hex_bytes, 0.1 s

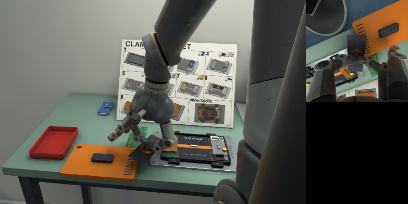R -6 422 555, -11 99 3, -86 -11 50, 0, tips 0 -15 158, 30 101 174, 0 7 160, -30 94 177. Base. Camera 476, 1 46 89, 100 -2 0

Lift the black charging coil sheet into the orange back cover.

86D8808147E580B6CCFFF800800800800800800800800800800800800800800800
